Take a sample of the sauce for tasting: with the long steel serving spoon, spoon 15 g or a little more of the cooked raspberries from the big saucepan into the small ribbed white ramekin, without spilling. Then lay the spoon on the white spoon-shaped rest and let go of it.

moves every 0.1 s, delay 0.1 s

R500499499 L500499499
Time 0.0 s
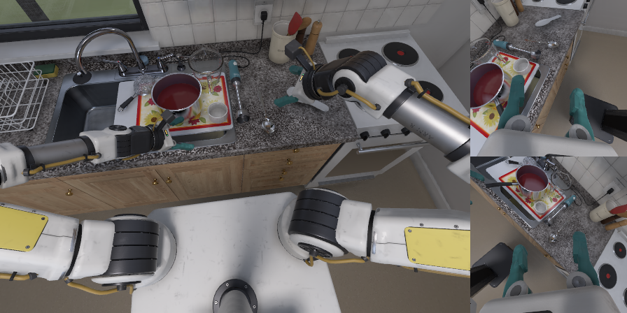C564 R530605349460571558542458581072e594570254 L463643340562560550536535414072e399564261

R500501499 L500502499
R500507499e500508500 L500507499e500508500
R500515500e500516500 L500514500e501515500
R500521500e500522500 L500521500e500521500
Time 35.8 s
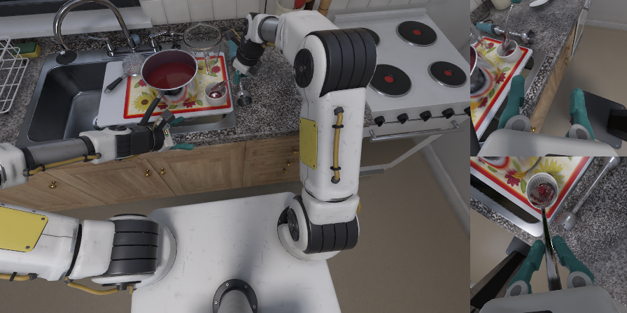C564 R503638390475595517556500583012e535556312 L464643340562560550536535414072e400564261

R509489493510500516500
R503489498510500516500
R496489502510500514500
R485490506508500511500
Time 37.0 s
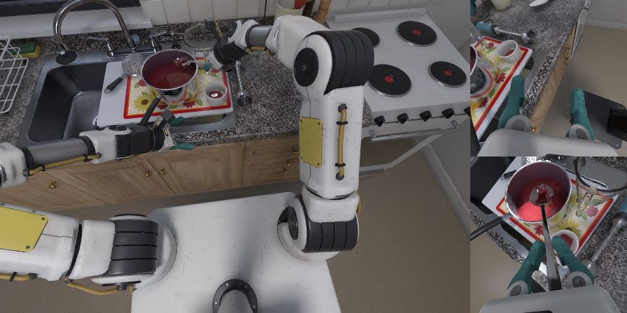C564 R471633400446576536556501583012e529562318 L463643340562560550536535414072e400564261

R463517514
R471524513500500499500
R478528512500500498500
R483530510499500497500
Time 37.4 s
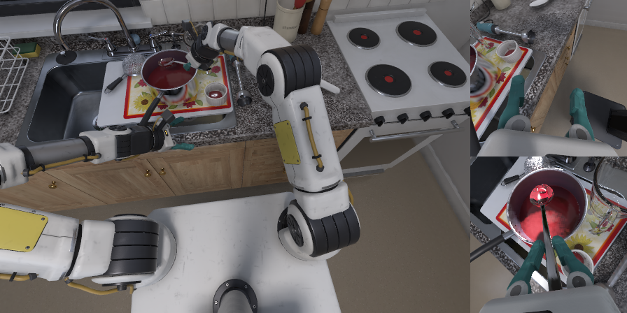C564 R458640406447577535556501583012e521572322 L464643340562560550536535414072e400564261

R487527508499501497500
R491523506499501497500
R493519504499500497500
R495515502498500497500
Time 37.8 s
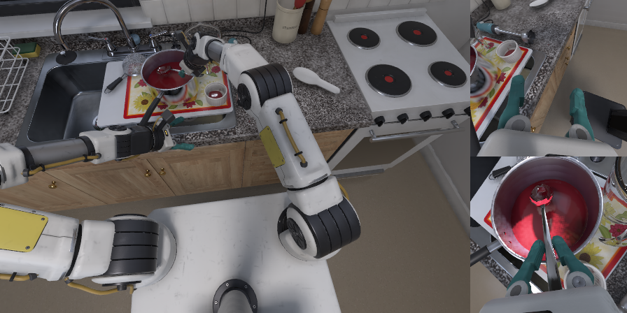C564 R452651410451580534556500583012e513585326 L464643340562560550536535414072e400564261

R497511502
R498506500500500499500
R501501499501500501500
R505496497504500507500
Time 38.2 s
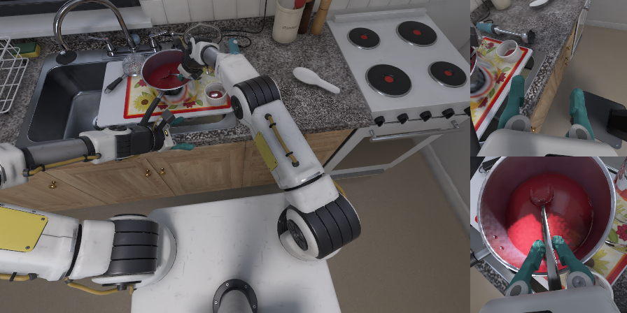C564 R450657411453583532556500583012e510592327 L464643340562560550536535414072e400564261

R509492495508500513500
R510491493511500516500
R509492493511500516500
R506494494511499516500
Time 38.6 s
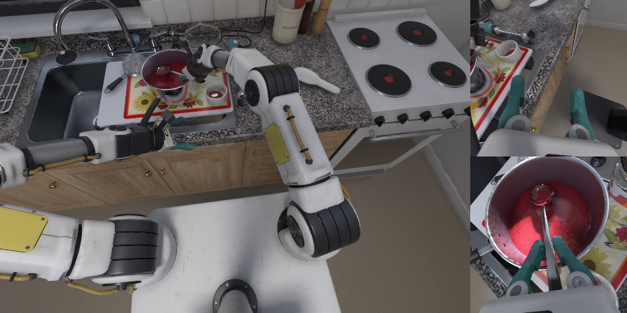C564 R452655410442571540557500582012e520584329 L464643340562560550536535414072e400564261

R504494496510499517500
R504488498510500516500
R508483497509500513500
R523486491506500508500
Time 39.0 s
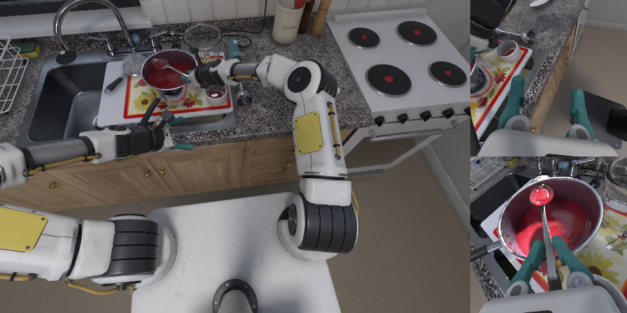C564 R454651408428548550557500582012e546593334 L463643340562560550536535414072e400564260

R539493485
R547497481
R548498481499499501500
R548499481
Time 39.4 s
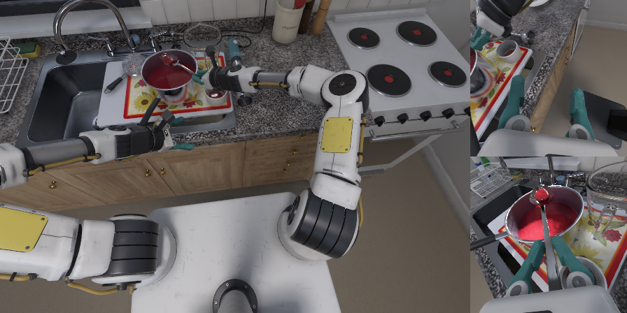C564 R467649403426543552557499582012e562595331 L463643340562560550536535414072e400564261

R548500481
R548500480
R548500481
R546500481499500499500
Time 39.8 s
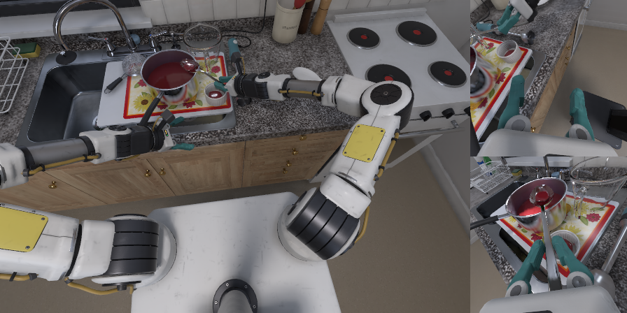C564 R487648395426543551557500582012e579593322 L463643340562560550536535414072e399564261

R544501482
R537505484498499498500
R529509486497499496500
R520513490495500494500
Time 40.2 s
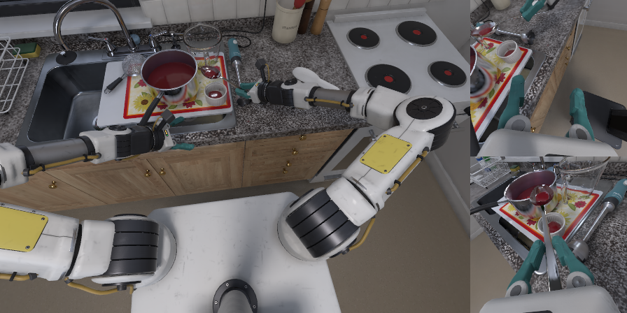C564 R504649388427546550556500583012e590590311 L463643340562560550536535414072e399564261

R513514492494500492500e491480501
R507508495492500489500e479468506
R503500496491500487500e466457507
R500492499490500486500
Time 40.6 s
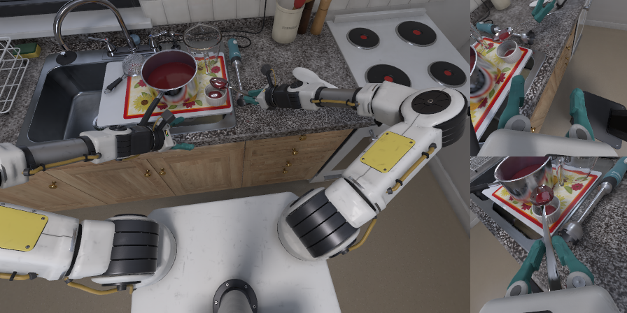C564 R510654385434560545556500583012e582576310 L463644340562560550536535414072e399564261

R497487501490499485500
R494484503490500484500
R492482504490500484500
R491480506490500484500
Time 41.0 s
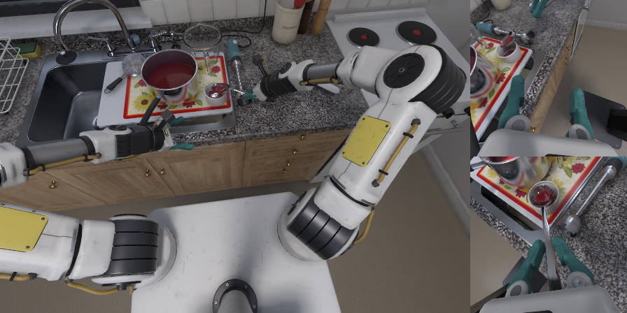C564 R510651385446576536556500583012e565562312 L463643340562560550536535414072e399564261

R490479507490500484500
R489480508490501484500
R488481508490501485500
R490486506492500488500
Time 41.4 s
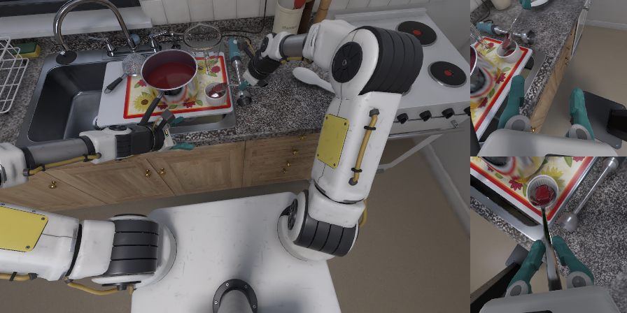C564 R506643388465591523556500583012e545556312 L463643340562560550536535414072e400564261

R493491504495500491500
R497495502498500495500
hold
hold
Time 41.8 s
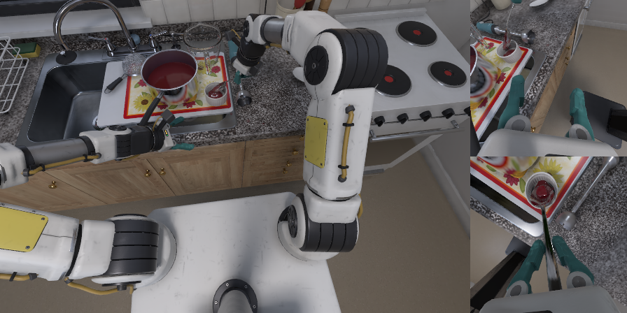C564 R502639390478596516556499583012e537557314 L463643340562560550536535414072e400564261

hold
hold
hold
hold
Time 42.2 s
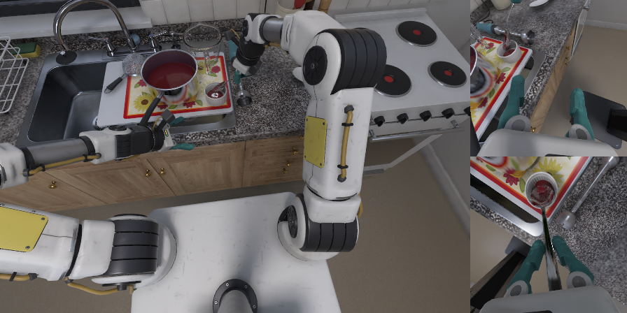C564 R502639391478596516556499583012e537557314 L463643340562560550536535414072e400564261

hold
hold
hold
hold
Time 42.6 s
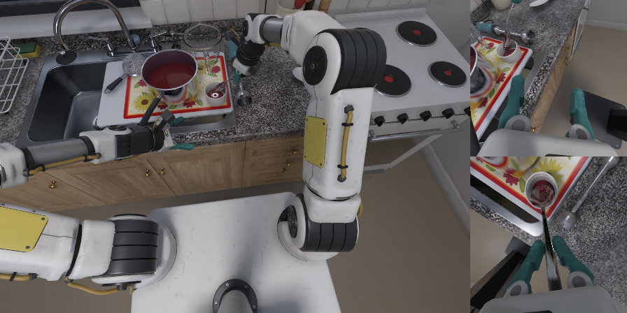C564 R502639391478596516556499583012e537557314 L463643340562560550536535414072e400564261

hold
hold
hold
hold
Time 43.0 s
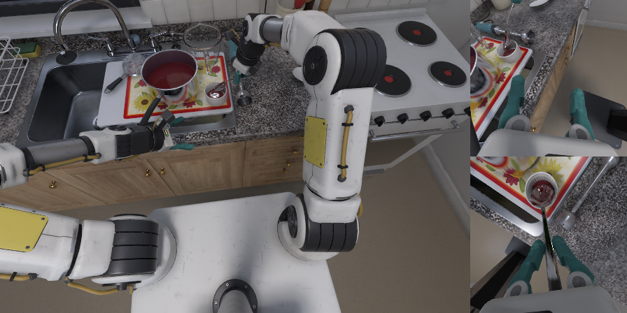C564 R502639391478596516556499583012e537558314 L463643340562560550536535414072e400564261

hold
hold
hold
hold
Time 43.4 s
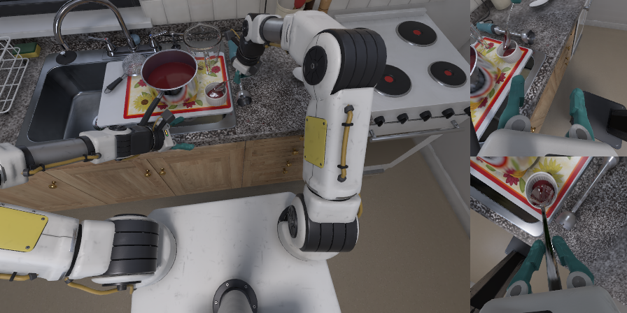C564 R502639391478596516556499583012e537558314 L463643340562560550536535414072e400564261

hold
hold
hold
hold
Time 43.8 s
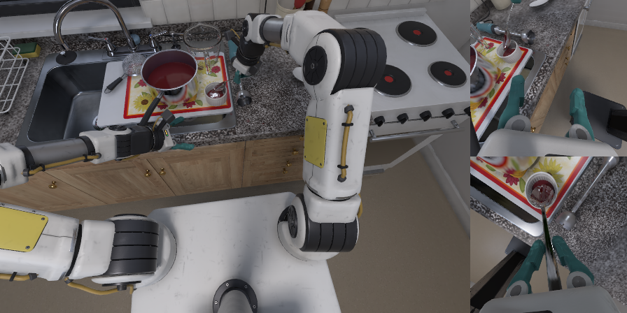C564 R502639391478596516556499583012e537558314 L463643340562560550536535414072e400564261

hold
hold
hold
hold
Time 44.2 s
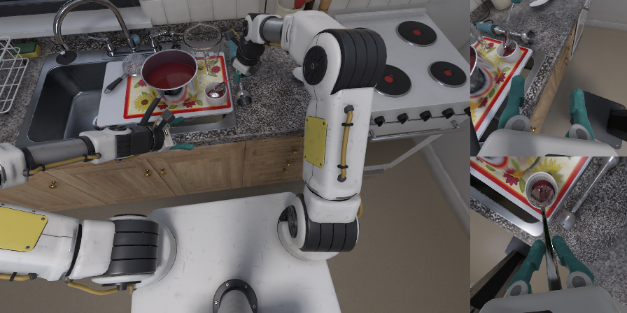C564 R502639391478596516556499583012e537558314 L463643340562560550536535414072e400564261

R506495494504501507500
R513491490508501513500
R521490490510501515500
R526493494509501514500
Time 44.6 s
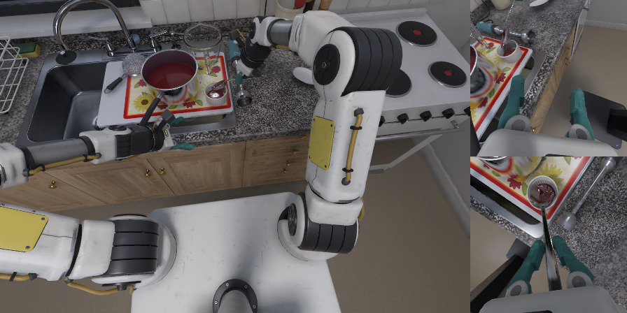C564 R505637389470593521557500582012e542554310 L464643340562560550536535414072e400564261

R534498500509502512500
R543502505509503511500
R549505508509503510500
R552506510509503508500e543513498
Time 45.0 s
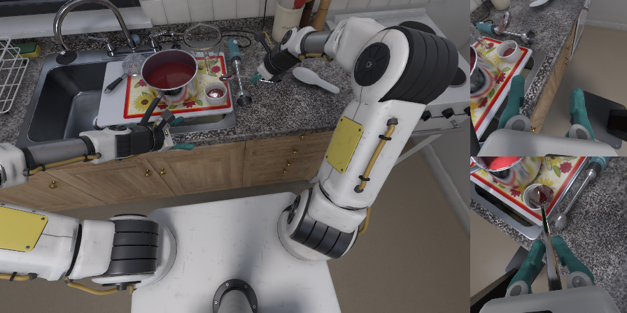C564 R520637389454582535559499580012e558554305 L463643340562560550536535414072e400564261

R551506511508503506500e540516498
R550505511507503505500
R549504513506503504500
R548504513505503502500
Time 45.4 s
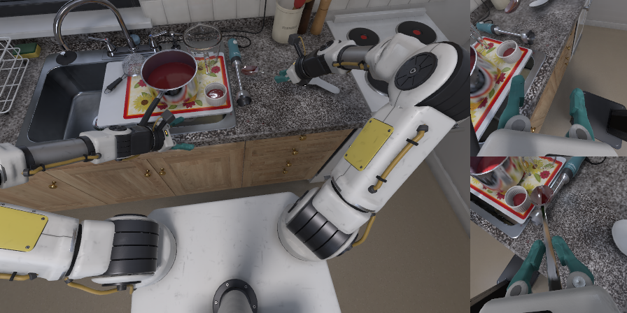C564 R538639394449574544562496578012e569559304 L463643340562560550536535414072e399564261

R548505514504504501500
R548506514503504500500
R547508514503504500500
R545512514503503500500
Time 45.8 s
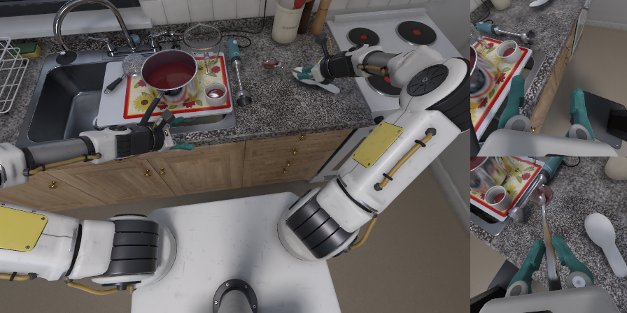C564 R558642400450570550566493575012e578566306 L463643340562560550536535414072e399564261

R544516513503503499500
R543519513503504499500
R543521513503504499500
R542522513503504500500
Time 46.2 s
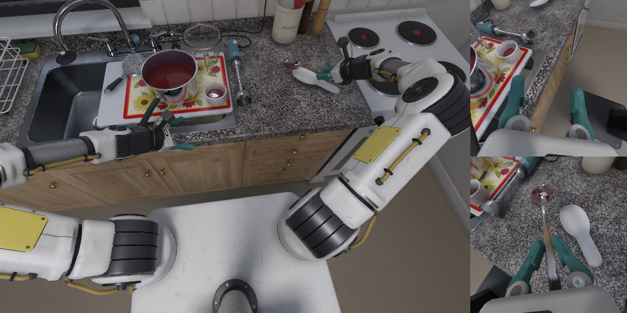C564 R577649406452569555569490572012e583577310 L463643340562560550536535414072e399564261

R542523514503504500500
R539522513503503499500
R524514508503502499500
R509504502
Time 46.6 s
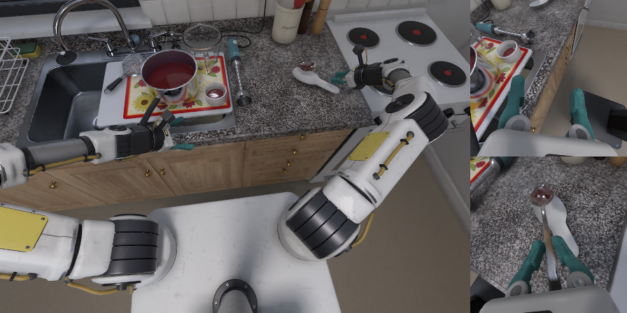C564 R595658412455567559572488569012e586594315 L463643340562560550536535414072e399564261

hold
hold
hold
hold
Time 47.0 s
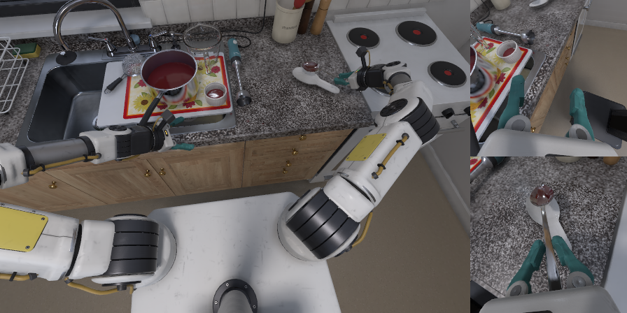C564 R597660412456566561573486567012e587596316 L463643340562560550536535414072e399564261

hold
R498498499
hold
hold
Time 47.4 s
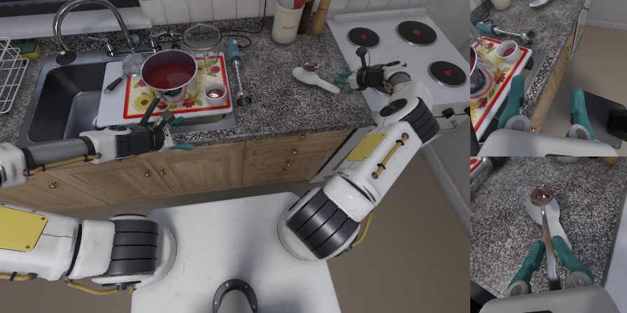C564 R597660412456566561573487567012e586596316 L463643340562560550536535414072e399564261

R499498499
hold
hold
hold
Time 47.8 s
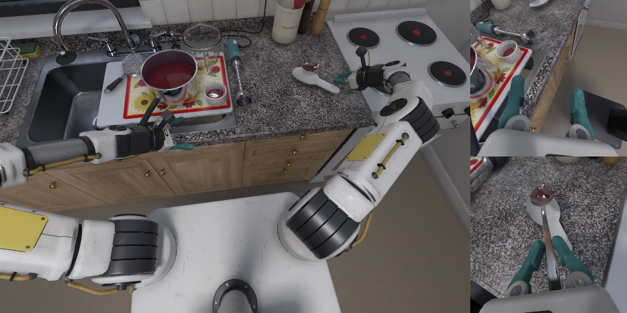C564 R597660412456566561573487567012e586596316 L463643340562560550536535414072e399564261

hold
R497499501500498493500
R495500504501495486500
R494501505501493482500
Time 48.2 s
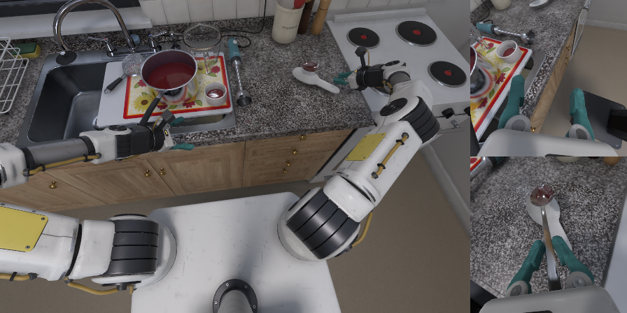C564 R597660413458568560571484568012e586595316 L463643340562560550536535414072e399564261

R495501505501494482500
R496503505501495483500
R499505504501495486500
R504513502500497491500
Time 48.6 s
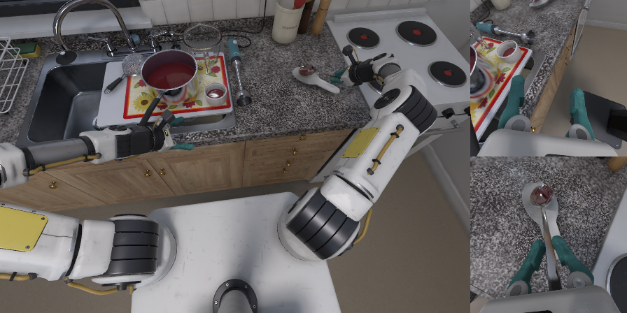C564 R595661415471576558559467574012e582591318 L463643340562560550536535414072e399564261

R508520501
R510524502
R509524503
R507522503
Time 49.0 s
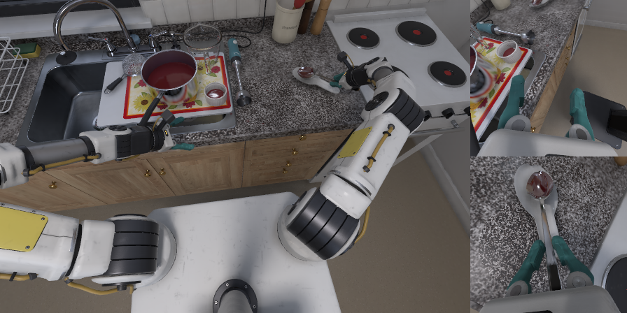C564 R598669417475578557554463575012e581598321 L463643340562560550536535414072e399564261

R505518502
R503510501
hold
hold
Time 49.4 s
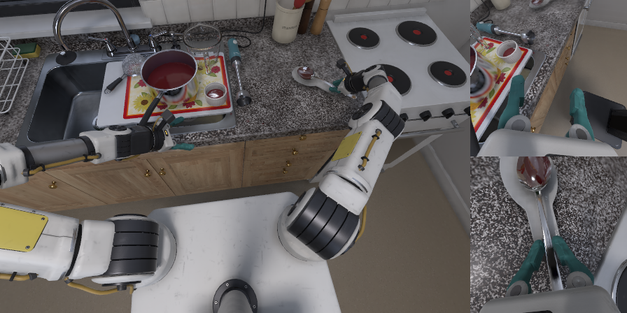C564 R600677418475578557554463575012e579608323 L463643340562560550536535414072e399564261

hold
hold
hold
R500498499500500500510
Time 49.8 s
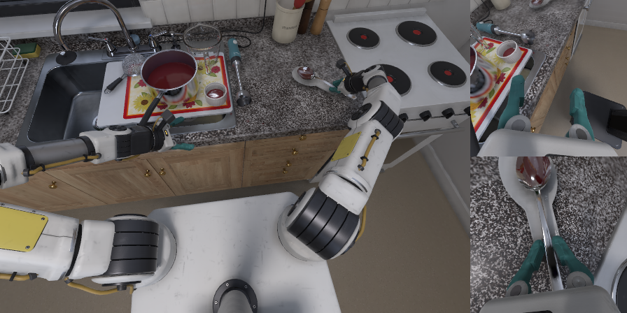C564 R600677418475578557554463575012e579608323 L463643340562560550536535414072e399564261

hold
hold
hold
hold
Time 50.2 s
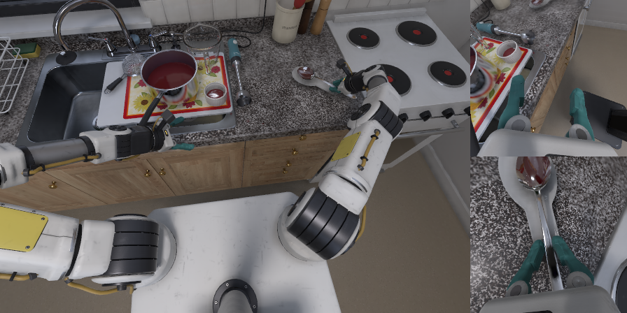C564 R601677418475579557554463575012e579608323 L463643340562560550536535414072e399564261

R499499498
R500495497
R501485495
R501476491500500500507
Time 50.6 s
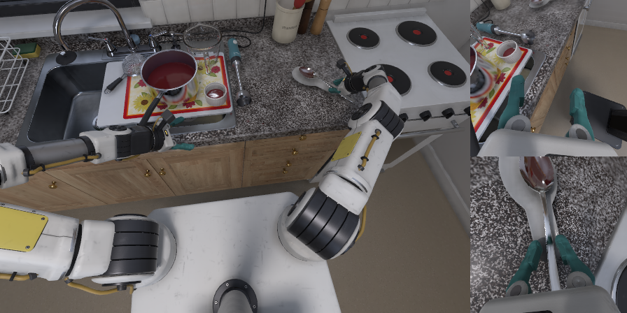C564 R601676418475578557554463575022e580607323 L463643340562560550536535414072e399564261

R500469486
R498465481500499500518e510459482
R496460476
R494456472500500500510
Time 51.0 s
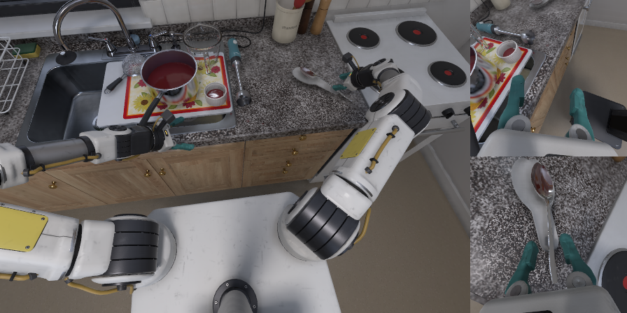C564 R601665413476578557554462575040e583593318 L463643340562560550536535414072e399564261

R492455470
R492461473
R495477484
hold
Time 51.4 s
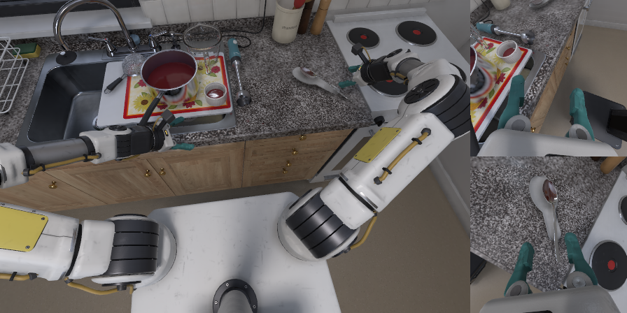C564 R598648402476578558555462575049e583573307 L463643340562560550536535414072e399564261

hold
hold
hold
hold
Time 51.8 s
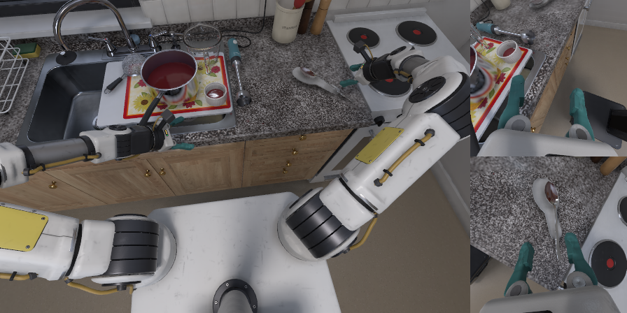C564 R598646401476578557554462575049e583572306 L463643340562560550536535414072e399564261

R499498498
R499498498
hold
R500498499
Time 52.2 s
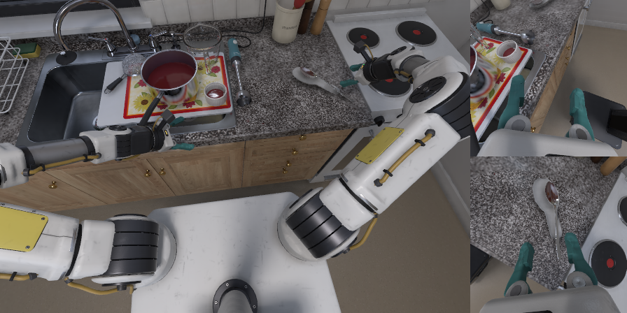C564 R598646401476578557554462575049e583572306 L463643340562560550536535414072e399564261

hold
hold
hold
hold
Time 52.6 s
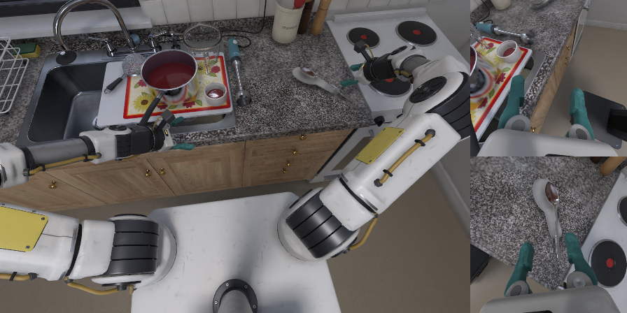C564 R598646401476578557554462575049e583572306 L463643340562560550536535414072e399564261

hold
hold
hold
hold
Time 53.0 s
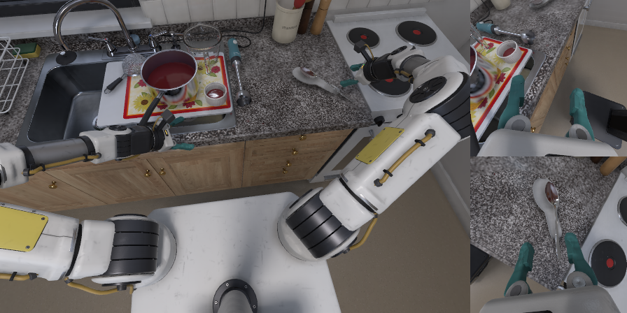C564 R598646401475578557554462575049e583572306 L463643340562560550536535414072e399564261

hold
hold
hold
hold
